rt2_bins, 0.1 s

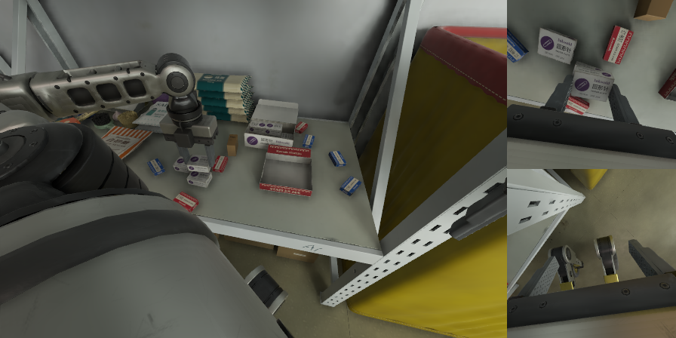R 330 -87 728, 0 0 -100, 0 -100 0, 110. L 240 416 584, 0 0 -100, 62 -78 0, 55. Base. Head 47 46. Camera 95 59 921, 48 51 -72, 73 -69 0

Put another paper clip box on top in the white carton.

0 128 128 128 128 128 128 0 147 128 131 128 128 125 136 128 128 128 128 128
